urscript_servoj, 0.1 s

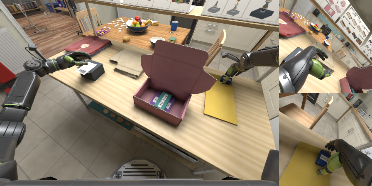R joints -66 145 1 54 137 -23 37, 612 -560 828, 0 0 -100, 77 -64 0, 85, tips 15 -3 125, 21 97 125, 4 97 125, -12 98 122, -28 97 106. L joints 45 46 -22 66 123 -61 13, 600 282 968, -2 -98 -17, -100 2 0, 42, tips 15 -18 124, 24 -75 125, 6 -76 125, -10 -40 66, -22 -39 59. Torso joints 324. Base. Head 0 50. Camera 100 0 1288, 64 0 -77, 0 -100 0
servoj([-1.1544, 2.5279, 0.0171, 0.9479, 2.3936, -0.4002, 0.6544]) # right
rq_move(28) # right
set_thumb([0.015, -0.003, 0.125]) # right
set_index([0.021, 0.097, 0.125]) # right
set_middle([0.004, 0.097, 0.125]) # right
set_ring([-0.012, 0.098, 0.122]) # right
set_little([-0.028, 0.097, 0.106]) # right
servoj([0.7820, 0.8115, -0.3812, 1.1440, 2.1459, -1.0618, 0.2251]) # left
rq_move(143) # left
set_thumb([0.015, -0.018, 0.124]) # left
set_index([0.024, -0.075, 0.125]) # left
set_middle([0.006, -0.076, 0.125]) # left
set_ring([-0.010, -0.040, 0.066]) # left
set_little([-0.022, -0.039, 0.059]) # left
set_torso([0.324])
set_base([0.000, 0.000, 0.0000])
set_head([-0.0005, 0.8726])

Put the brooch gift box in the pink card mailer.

servoj([-1.1452, 2.5289, 0.0128, 0.9496, 2.4002, -0.4046, 0.6480]) # right
rq_move(27) # right
set_thumb([0.015, -0.004, 0.124]) # right
set_ring([-0.013, 0.097, 0.122]) # right
servoj([0.7889, 0.8161, -0.3853, 1.1483, 2.1475, -1.0602, 0.2325]) # left
set_index([0.024, -0.074, 0.125]) # left
set_ring([-0.010, -0.039, 0.066]) # left
set_little([-0.021, -0.039, 0.059]) # left
set_torso([0.317])
set_base([0.000, 0.000, 0.0002])
